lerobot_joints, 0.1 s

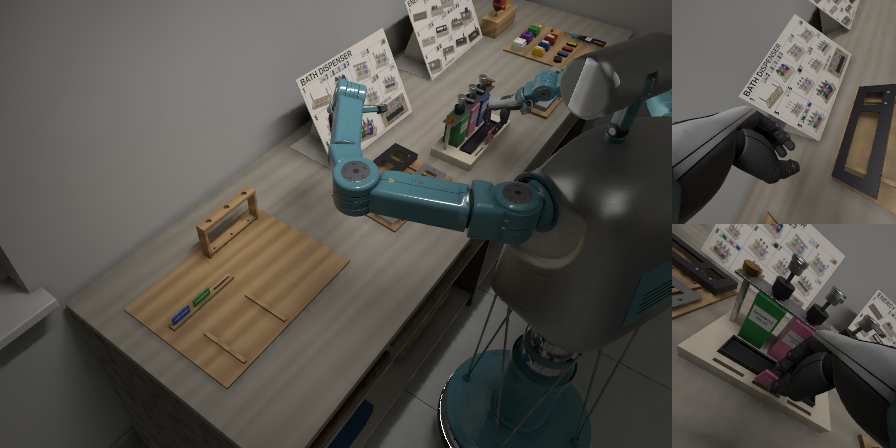R joints 90 50 -103 87 -109 33 -148, 598 -245 72, -1 11 -99, 95 30 2, 0, tips 15 38 125, 25 53 126, 6 55 125. L joints 97 52 -83 86 74 -62 25, 624 297 224, 0 0 -100, -98 20 0, 15, tips 15 -32 124, 24 -61 126, 6 -62 125. Torso joints 293. Base. Camera -427 908 1139, 61 -35 -72, -49 -87 1
{"right_j1.pos": 89.9, "right_j2.pos": 49.8, "right_j3.pos": -102.9, "right_j4.pos": 86.9, "right_j5.pos": -108.8, "right_j6.pos": 33.4, "right_j7.pos": -147.7, "right_grip.pos": 0, "right_thumb_x.pos": 15.3, "right_thumb_y.pos": 38.4, "right_thumb_z.pos": 124.6, "right_index_x.pos": 24.5, "right_index_y.pos": 52.7, "right_index_z.pos": 126.1, "right_middle_x.pos": 5.9, "right_middle_y.pos": 55.0, "right_middle_z.pos": 125.4, "left_j1.pos": 96.9, "left_j2.pos": 52.1, "left_j3.pos": -83.4, "left_j4.pos": 85.7, "left_j5.pos": 73.7, "left_j6.pos": -61.6, "left_j7.pos": 25.2, "left_grip.pos": 15, "left_thumb_x.pos": 15.0, "left_thumb_y.pos": -31.8, "left_thumb_z.pos": 124.4, "left_index_x.pos": 23.9, "left_index_y.pos": -61.4, "left_index_z.pos": 125.8, "left_middle_x.pos": 6.0, "left_middle_y.pos": -61.5, "left_middle_z.pos": 124.9, "t1.pos": 293.2, "forward.pos": 0.0, "left.pos": 0.0, "turn_left.pos": 0.0}

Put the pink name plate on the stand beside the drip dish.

{"right_j1.pos": 89.6, "right_j2.pos": 49.8, "right_j3.pos": -102.9, "right_j4.pos": 87.0, "right_j5.pos": -109.3, "right_j6.pos": 33.3, "right_j7.pos": -147.3, "right_grip.pos": 0, "right_thumb_x.pos": 17.1, "right_thumb_y.pos": 45.4, "right_thumb_z.pos": 122.6, "right_index_x.pos": 23.4, "right_index_y.pos": 48.6, "right_index_z.pos": 124.7, "right_middle_x.pos": 5.7, "right_middle_y.pos": 52.3, "right_middle_z.pos": 124.3, "left_j1.pos": 96.9, "left_j2.pos": 52.1, "left_j3.pos": -83.4, "left_j4.pos": 85.8, "left_j5.pos": 73.7, "left_j6.pos": -61.6, "left_j7.pos": 25.2, "left_grip.pos": 16, "left_thumb_x.pos": 15.1, "left_thumb_y.pos": -31.0, "left_thumb_z.pos": 124.5, "left_index_x.pos": 23.9, "left_index_y.pos": -61.5, "left_index_z.pos": 125.8, "left_middle_x.pos": 6.0, "left_middle_y.pos": -61.6, "left_middle_z.pos": 124.9, "t1.pos": 293.2, "forward.pos": 0.0, "left.pos": -0.3, "turn_left.pos": 0.0}
